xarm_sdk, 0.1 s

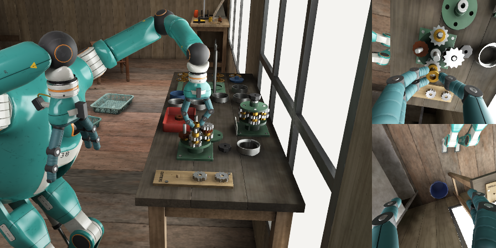R 387 -299 247, 1 1 -100, 0 100 1, 126, tips 0 -75 146, 12 74 147, -12 74 147. L 505 216 139, 0 0 -100, 91 42 0, 16, tips 0 17 145, 12 -17 146, -12 -16 146. Base. Camera 841 -865 633, -30 86 -41, 94 33 1
right.set_servo_cartesian([386.9, -298.7, 247.3, 179.7, 0.4, -180.0])
right.set_gripper_position(850)
right.move_thumb(0.0, -74.9, 145.6)
right.move_index(11.5, 73.6, 146.7)
right.move_middle(-11.5, 73.6, 146.7)
left.set_servo_cartesian([504.8, 216.2, 139.5, 179.9, -0.2, 114.6])
left.set_gripper_position(109)
left.move_thumb(0.0, 16.7, 144.6)
left.move_index(11.5, -17.0, 145.9)
left.move_middle(-11.5, -16.3, 145.7)
base.move(0.0, 0.0, 0.0)

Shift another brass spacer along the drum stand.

right.set_servo_cartesian([386.9, -298.8, 247.2, 179.7, 0.4, -180.0])
left.set_servo_cartesian([504.0, 215.6, 129.4, 179.9, 0.3, 114.0])
left.set_gripper_position(11)
left.move_thumb(0.0, 8.0, 141.6)
left.move_index(11.5, -8.4, 143.1)
left.move_middle(-11.5, -10.5, 143.6)
base.move(0.0, -0.1, 0.0)
